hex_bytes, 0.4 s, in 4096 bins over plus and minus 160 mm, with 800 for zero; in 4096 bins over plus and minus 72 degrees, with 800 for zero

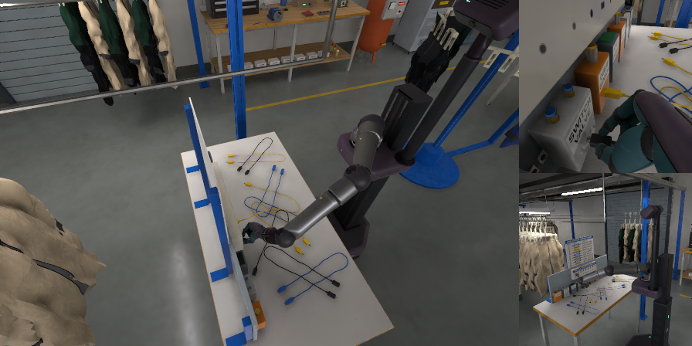R -56 1029 490, -57 80 -19, -31 0 95, 2, tips 12 35 123, 16 58 126, 7 45 63, -10 43 56, -22 42 51. Base. Camera 1087, 1 76 65, 100 -1 0

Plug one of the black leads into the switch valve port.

8587A582A800800800FFF800800800800800800800800800800800800800800800800800800
